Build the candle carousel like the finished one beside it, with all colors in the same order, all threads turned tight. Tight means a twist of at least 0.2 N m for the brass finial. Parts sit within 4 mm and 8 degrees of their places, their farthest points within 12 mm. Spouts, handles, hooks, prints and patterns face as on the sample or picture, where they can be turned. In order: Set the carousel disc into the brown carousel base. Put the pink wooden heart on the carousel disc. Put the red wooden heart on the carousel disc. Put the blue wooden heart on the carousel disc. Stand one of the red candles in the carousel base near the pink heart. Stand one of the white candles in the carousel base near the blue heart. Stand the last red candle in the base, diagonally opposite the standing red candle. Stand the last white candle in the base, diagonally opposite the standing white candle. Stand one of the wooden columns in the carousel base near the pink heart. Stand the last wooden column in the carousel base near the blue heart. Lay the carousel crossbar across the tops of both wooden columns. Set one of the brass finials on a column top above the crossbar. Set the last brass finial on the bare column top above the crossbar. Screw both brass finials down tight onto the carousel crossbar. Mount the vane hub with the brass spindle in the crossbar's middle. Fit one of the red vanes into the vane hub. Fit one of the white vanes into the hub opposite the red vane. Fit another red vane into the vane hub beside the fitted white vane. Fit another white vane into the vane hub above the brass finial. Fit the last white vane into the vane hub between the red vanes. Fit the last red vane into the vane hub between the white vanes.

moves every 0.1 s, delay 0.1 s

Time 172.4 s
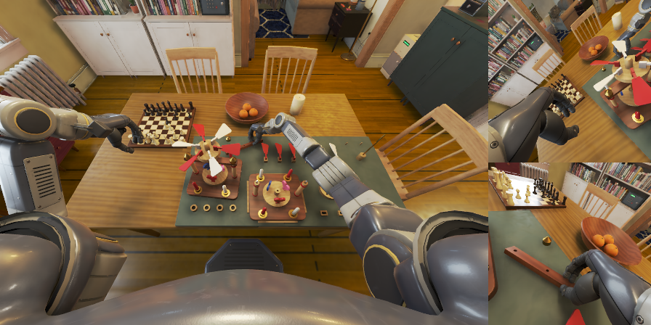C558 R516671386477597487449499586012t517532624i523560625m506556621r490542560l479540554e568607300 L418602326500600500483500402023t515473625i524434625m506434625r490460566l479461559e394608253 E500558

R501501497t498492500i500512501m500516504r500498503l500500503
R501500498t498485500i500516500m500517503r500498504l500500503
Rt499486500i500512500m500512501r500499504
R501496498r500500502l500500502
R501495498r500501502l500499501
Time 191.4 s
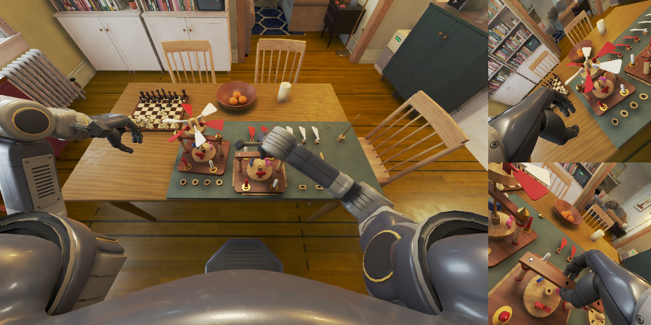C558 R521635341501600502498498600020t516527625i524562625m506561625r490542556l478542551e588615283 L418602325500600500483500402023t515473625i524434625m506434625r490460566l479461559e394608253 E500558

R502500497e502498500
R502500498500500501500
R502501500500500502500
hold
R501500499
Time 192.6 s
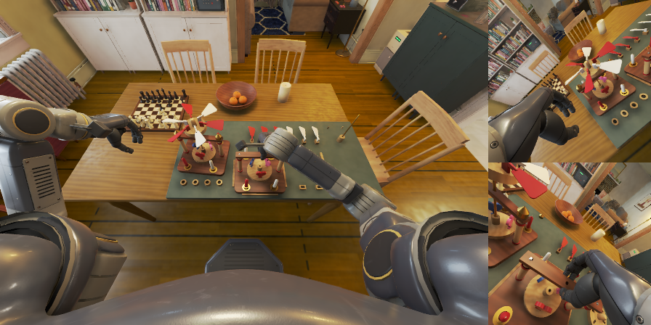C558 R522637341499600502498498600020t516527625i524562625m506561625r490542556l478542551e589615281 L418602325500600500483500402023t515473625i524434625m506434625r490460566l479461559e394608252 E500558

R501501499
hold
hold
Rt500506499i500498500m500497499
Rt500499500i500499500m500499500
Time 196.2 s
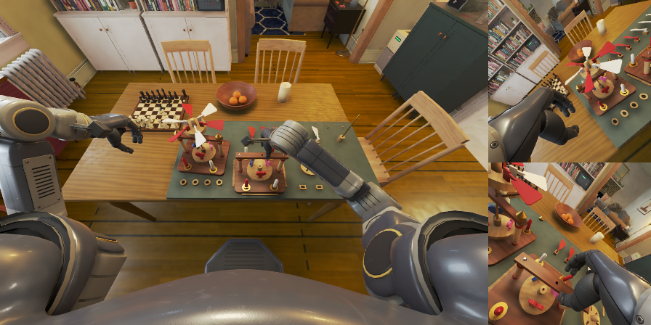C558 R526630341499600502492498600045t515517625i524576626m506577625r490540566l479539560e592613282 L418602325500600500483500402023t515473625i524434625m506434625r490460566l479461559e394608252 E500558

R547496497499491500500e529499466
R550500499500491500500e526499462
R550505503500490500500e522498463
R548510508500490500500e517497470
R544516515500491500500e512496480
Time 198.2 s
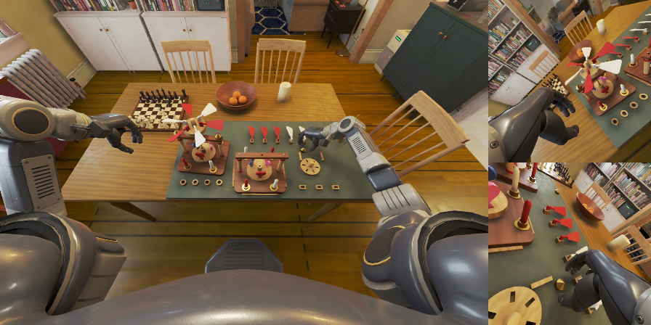C558 R581665373500600499436500577046t515516625i524577626m506577625r490540566l479539560e603606278 L418602325500600500483500402023t515473625i524434625m506434625r490460566l479461559e394608252 E500558

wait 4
R499499499
hold
R500499499
hold
R500501499t500507500i500494500m500495500
R500505500e499498503
R500512501t500507500i500494500m500495500e497499504
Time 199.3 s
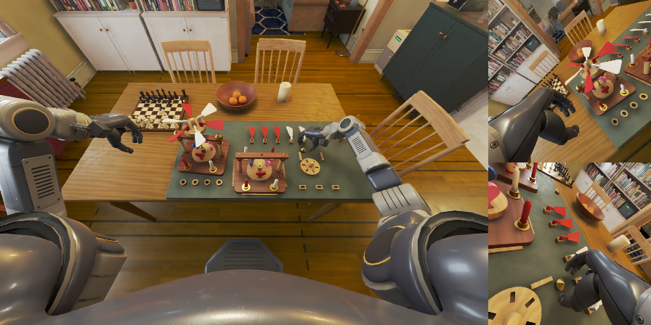C558 R581665373500600499436500577043t515518625i524576626m506576625r490540566l479539560e603606278 L418602325500600500483500402023t515473625i524434625m506434625r490460566l479461559e394608252 E500558

R500517501t500505500i500494500m500495500
R499518499501499500500t500505500i500494500m500495500
R500512499t500505500i500493500m500495500
R500505499t500505500i500493500m500495500
Rt500501500i500493500m500495500
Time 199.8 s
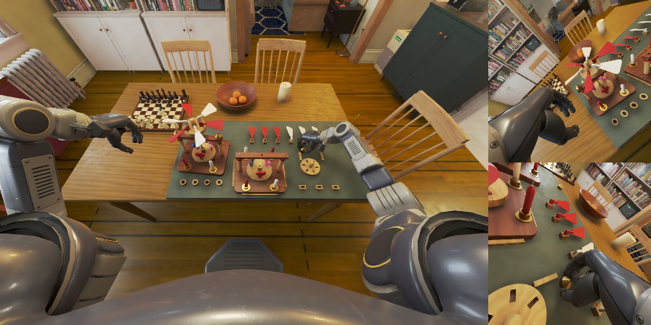C558 R581673373500600500436500576024t515527625i524565626m506568625r490540566l479539560e600607279 L418602325500600500483500402023t515473625i524434625m506434625r490460566l479461559e394608252 E500558

R500500499i499499499m500495500
Rt500505498i499496498m500499499
Rt501512497i499495498m500499498r500500498l500500499
R500500499t501515496i499493498m500497498r500500497l501500497
Rt502513497r500500497
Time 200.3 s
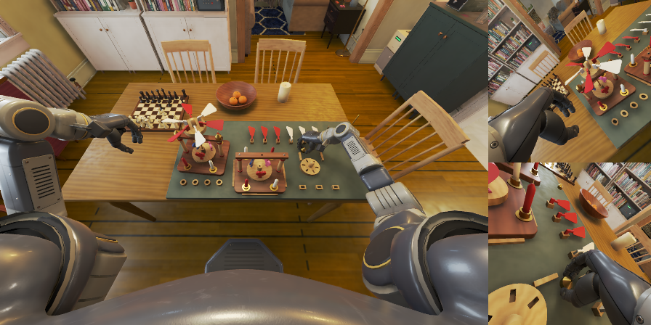C558 R581674373500600500436500576021t514528624i524562625m506564625r490540566l479539559e600608279 L418602325500600500483500402023t515473625i524434625m506434625r490460566l479461559e394608252 E500558

Rr500500497l501500497
R500498499r500500497
R500496499r500500497l500500498
R500492499
R500488499m500495498r500501497l500500498
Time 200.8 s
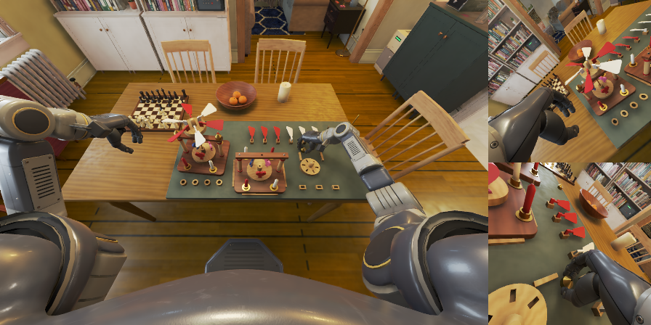C558 R581673373500600500436500576020t514529624i524562626m506565625r490540561l479540555e600607279 L418602325500600500483500402023t515473625i524434625m506434625r490460566l479461559e394608252 E500558

R500487499
R500488499t503512497r500501498l500501498
R501492499t503513497i498492498r500501498l500501498
R500496499
Rr499501499l500501499
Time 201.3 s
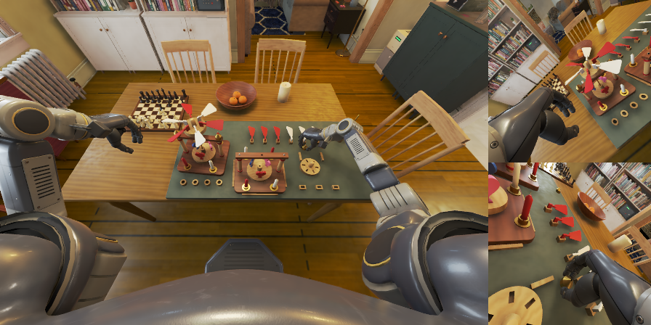C558 R581668373500600500436500576020t515529624i524562626m507564625r490541557l479540552e602606279 L418602325500600500483500402023t515473625i524434625m506434625r490460566l479461559e394608252 E500558

R500499499r499501499
hold
R498494498500502500500
R496486495500505500500
R491478490500507500500
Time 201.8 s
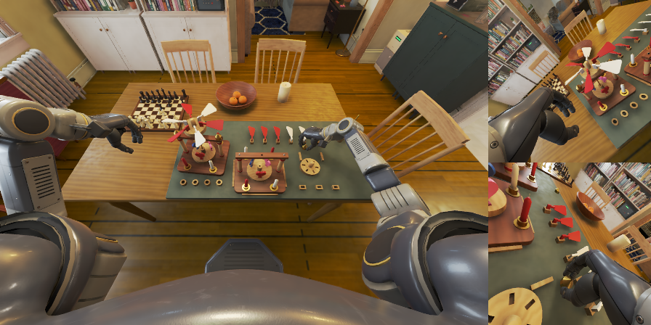C558 R580666373500600500437500578020t515529625i524563626m507565625r490542556l478541551e602606278 L418602325500600500483500402023t515473625i524434625m506434625r490460566l479461559e394608252 E500558

R484473485499508500500e511499484
R478469480499509500500e511499483
R474468476500509500500e509501483
R472468474500509501500
R471468473499509501500
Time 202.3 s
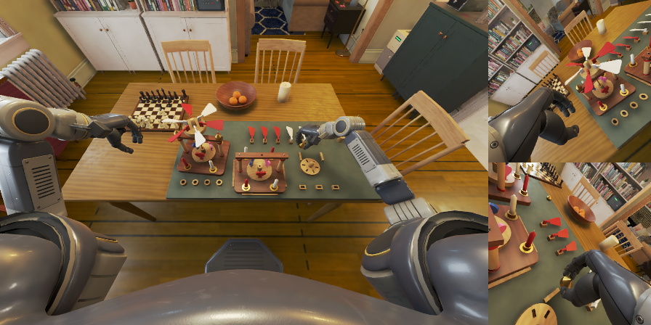C558 R569651363500600500450500587020t515529625i524563626m507564625r490542556l478541551e608607269 L418602325500600500483500402023t515473625i524434625m506434625r490460566l479461559e394608252 E500558

R470468473499509500500
R470469474499509500500
R471470474499510501500
R471471474499509501500
R474476475500509500500e497498509
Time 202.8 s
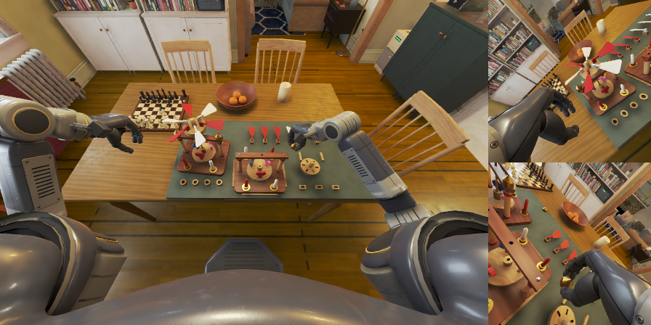C558 R553634349499600499467500594020t515529625i524563626m507564625r490542556l478541551e608609266 L418602325500600500483500402023t515473625i524434625m506434625r490460566l479461559e394608253 E500558

R477483478500509500500e496498510
R483492484499508501500
R489502490499507501500
R495506495499505500500
hold
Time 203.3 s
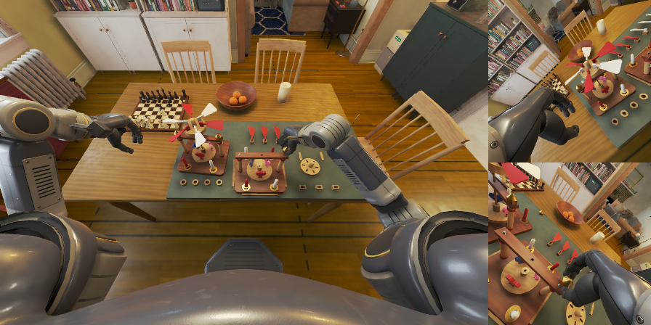C558 R544630341498600499481501598020t515529625i524563626m507564625r490542556l478541551e605610269 L418602325500600500483500402023t515473625i524434625m506434625r490460566l479461559e394608252 E500558

hold
R501500499
Rt501513497i499492498r500501500
R500502499
R500506498500500501500
R501507498
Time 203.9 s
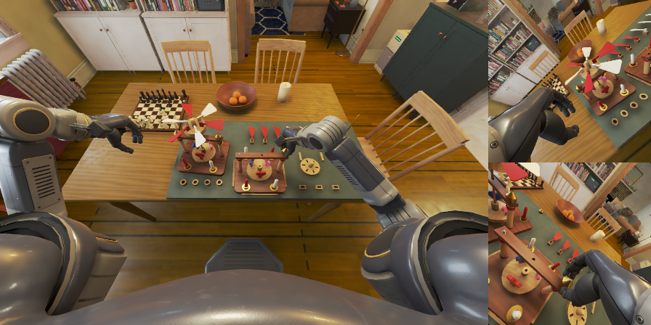C558 R544631341498600498482501598020t514529625i524562626m507565625r490543556l478541551e604611269 L418602325500600500483500402023t515473625i524434625m506434625r490460566l479461559e394608252 E500558

R501506499
R501504499
R500503499
R500503499
hold
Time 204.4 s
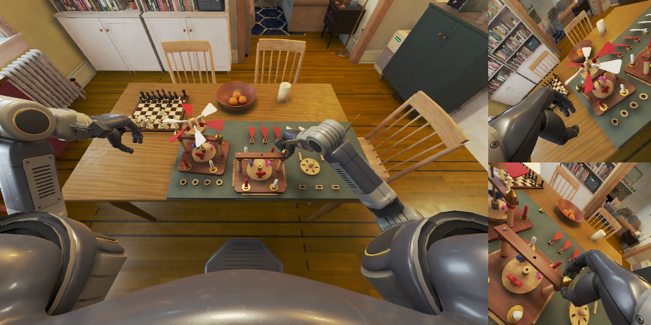C558 R544633341498600499482501598019t514529625i524562626m507564625r490543556l478541551e604612267 L418602325500600500483500402023t515473625i524434625m506434625r490460566l479461559e394608253 E500558

hold
R500498499
R500493498500500500500
R500493499
hold
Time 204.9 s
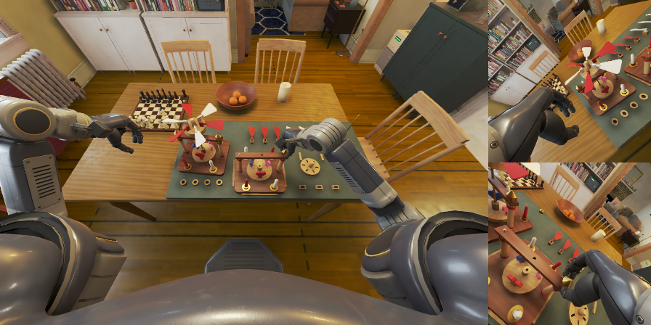C558 R544631340498600499482501598020t514529625i524562626m507565625r490543556l478541551e604612267 L418602325500600500483500402023t515473625i524434625m506434625r490460566l479461559e394608252 E500558

hold
Rt503513496m499495499
R501500499
R501502498500500501500
R501504498
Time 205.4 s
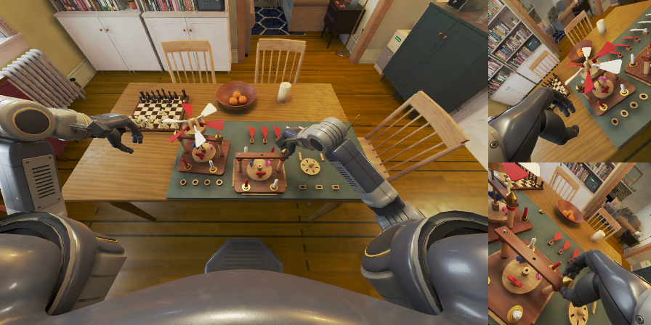C558 R544631340498600499482501598019t515529624i524562626m506564625r490543556l478541551e604612268 L418602325500600500483500402023t515473625i524434625m506434625r490460566l479461559e394608252 E500558

R500504499500500501500
R500504499
R500503499
R501502499i499491497
hold
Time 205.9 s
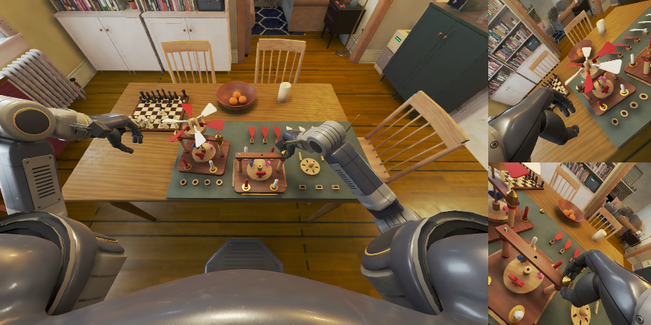C558 R544634340496600499482501598019t515529624i524562626m506563625r490543556l478541551e604613266 L418602325500600500483500402023t515473625i524434625m506434625r490460566l479461559e394608253 E500558

Rt502513497
Ri498492498
hold
R500501499500504500500
R500501499500522500500e489505510
R500501499499542500500
R500501499499552500500
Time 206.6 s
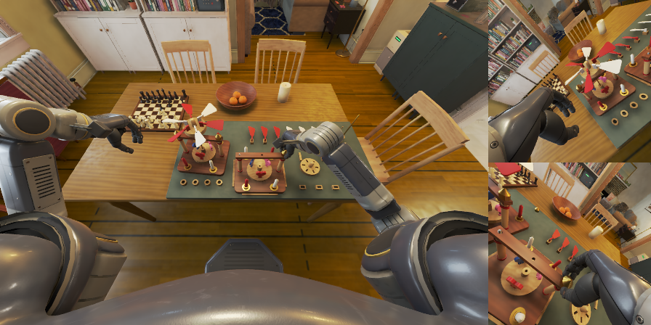C558 R544634340496600499495501600019t515529625i525562626m506563625r490543556l478541551e602614267 L418602325500600500483500402023t515473625i524434625m506434625r490460566l479461559e394608253 E500558

R500501499500551500500e465505533
R500500499501532499500
R500500499500512499500
hold
hold
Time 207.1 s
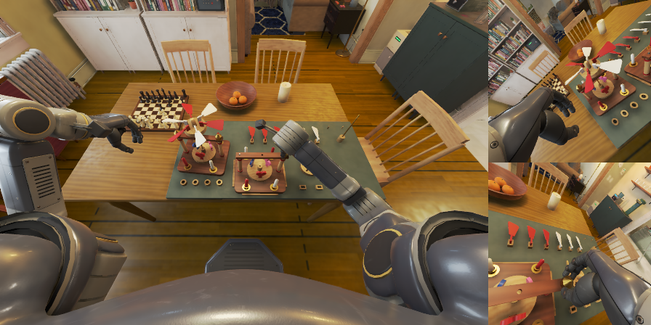C558 R544633340497600502558501581019t513529624i525561626m505564625r490543556l478541551e589616279 L418602325500600500483500402023t515473625i524434625m506434625r490460566l479461559e394608253 E500558

Rt504510498i498494498m500497499
R501500499t501503499i499498499m500499499
Rt500499500i500501500m500501500
R501499499t500498500i500502500m500502500
R501498499t500497500i500503500m500503500
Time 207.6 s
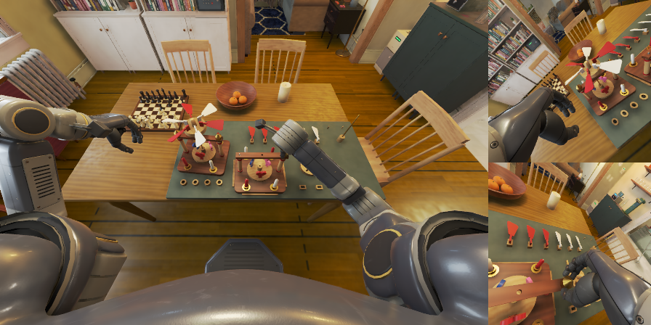C558 R544633340497600501558501581022t513527625i525563626m505565625r490543556l478541551e589616279 L418602325500600500483500402023t515473625i524434625m506434625r490460566l479461559e394608253 E500558

R501496499t500496500i500504500m500504500
R500491499t501495500i500508500m500505501r500500503l500499501
R500486499t501497500r500499504l501498505
R500483499t501499500i499503499m501502500r500498507l500499504
R501483499
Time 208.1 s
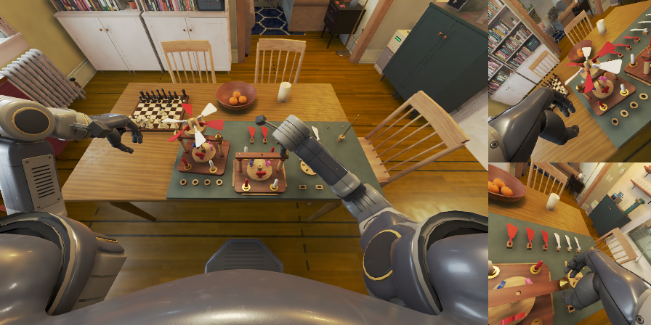C558 R544629340497600501558501581034t514522625i525571626m506571626r490542560l478540554e589615281 L418602325500600500483500402023t515473625i524434625m506434625r490460566l479461559e394608253 E500558

R501489499r500500503l500500502
Rr500500502
Rr500500502
Rl501500502
Rr500499501
hold
Rl500500501
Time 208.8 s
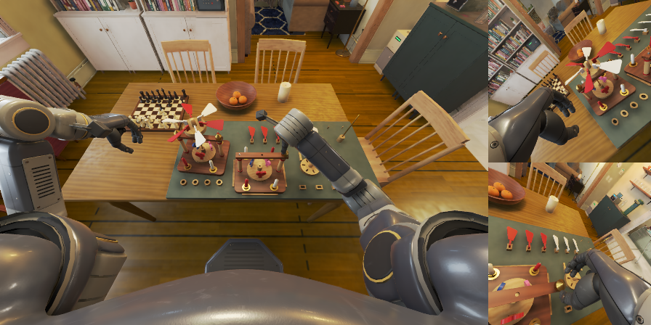C558 R544625340497600501558501581034t514522625i524571625m506571625r490540566l479540559e588613284 L418602325500600500483500402023t515473625i524434625m506434625r490460566l479461559e394608252 E500558

R501500499
Rl500499501
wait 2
R500494499t501494500i500506500m500506500e507490507
R500486499e514477515
R501477499i500505500m500505500e522457525
R501471499e526444528
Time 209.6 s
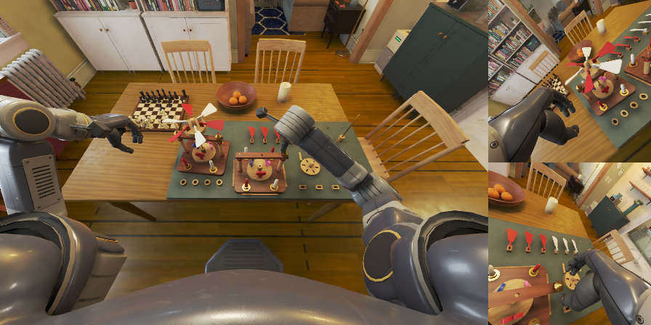C558 R543622340497600501558501581044t515517625i524576625m507576625r490540566l478539560e591609287 L418602325500600500483500402023t515473625i524434625m506434625r490460566l479461559e394608252 E500558

R501465499e522439525
R501463499e515443519
R500467498e510453513
R500473498e506465508
R500480499e502476505
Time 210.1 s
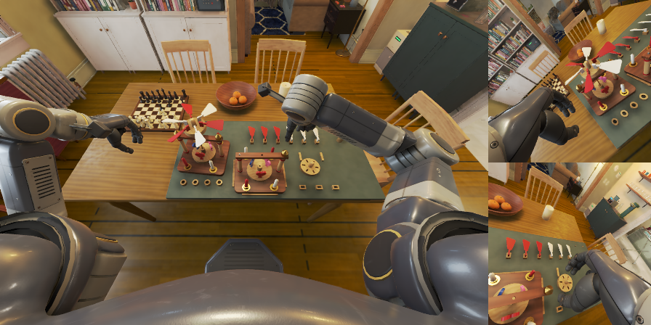C558 R544604340497600502559501581046t515516625i524577625m507577625r490540566l478539560e601579299 L418602325500600500483500402023t515473625i524434625m506434625r490460566l479461559e394608252 E500558

R500487500e501485503
R500494499e501493501
R501498499
hold
hold
hold
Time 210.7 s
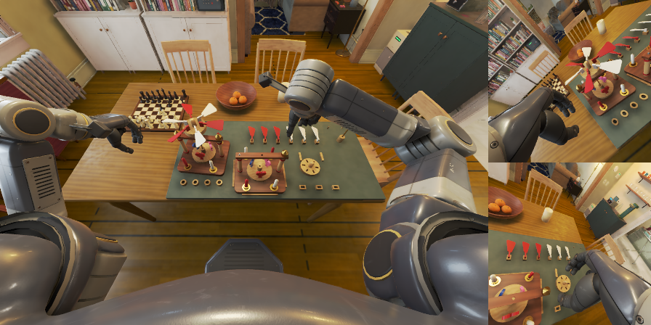C558 R544600340497600501558501581046t515516625i524577625m507577625r490540566l478539560e602572300 L418602325500600500483500402023t515473625i524434625m506434625r490460566l479461559e394608252 E500558

B503501507
B509502519
B516503533
R499500502500500500500 B522505545
B527507555
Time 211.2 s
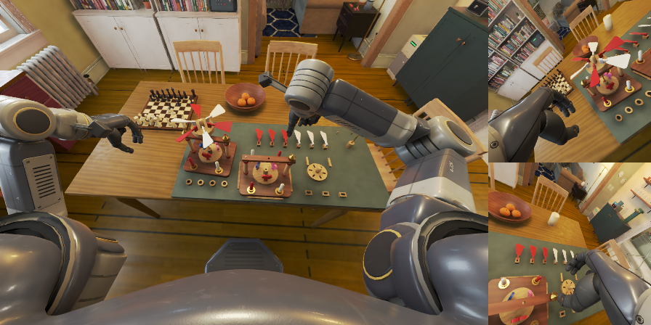C558 R544599341496600501558501581046t515516625i524577625m507577625r490540566l478539560e603572298 L418602326500600500483500402023t515473625i524434625m506434625r490460566l479461559e394608254 E500558

B531508563
B533509570
R499499497 B535509574
B535509574
B535509572
